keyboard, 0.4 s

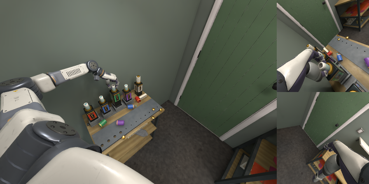R 587 374 -4, 0 100 0, 53 0 85, 96, tips 15 -12 123, 21 106 124, 4 106 125, -13 107 122, -28 104 102. L -193 503 574, 0 100 1, -92 1 -39, 20, tips 15 -29 124, 23 -64 125, 6 -62 126, -10 -43 56, -22 -42 51. Base. Head 32 44. Camera 765, 0 70 72, 100 0 0

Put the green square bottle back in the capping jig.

L> a1 f7 i1 e1 x15
